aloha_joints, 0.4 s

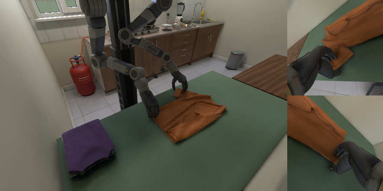R joints -7 -9 -15 94 -20 -50 29, 412 -99 815, 3 0 -100, 100 0 3, 43, tips 15 17 124, 21 75 125, 4 76 125, -12 73 122, -28 75 109. L joints -105 49 145 104 -5 -28 -34, 340 183 815, 3 1 -100, -94 -34 -3, 42, tips 15 -19 124, 21 -75 125, 4 -76 125, -13 -73 122, -28 -75 110. Torso joints 701. Base. Camera 838 -433 1354, -66 43 -61, 56 83 -2
[-1.837, 0.854, 2.538, 1.813, -0.093, -0.489, -0.595, 0.44, 0.015, -0.019, 0.124, 0.021, -0.075, 0.125, 0.004, -0.076, 0.125, -0.013, -0.073, 0.122, -0.028, -0.075, 0.110, -0.122, -0.162, -0.256, 1.632, -0.351, -0.864, 0.503, 0.45, 0.015, 0.017, 0.124, 0.021, 0.075, 0.125, 0.004, 0.076, 0.125, -0.012, 0.073, 0.122, -0.028, 0.075, 0.109, 0.701, 0.000, 0.000, 0.000]

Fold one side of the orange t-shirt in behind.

[-1.844, 0.848, 2.542, 1.803, -0.086, -0.478, -0.596, 0.36, 0.015, -0.023, 0.124, 0.021, -0.072, 0.125, 0.004, -0.073, 0.125, -0.013, -0.070, 0.122, -0.028, -0.072, 0.110, -0.121, -0.165, -0.254, 1.627, -0.355, -0.855, 0.506, 0.35, 0.015, 0.023, 0.124, 0.021, 0.072, 0.125, 0.004, 0.073, 0.125, -0.012, 0.071, 0.122, -0.028, 0.073, 0.109, 0.700, 0.000, 0.000, 0.000]
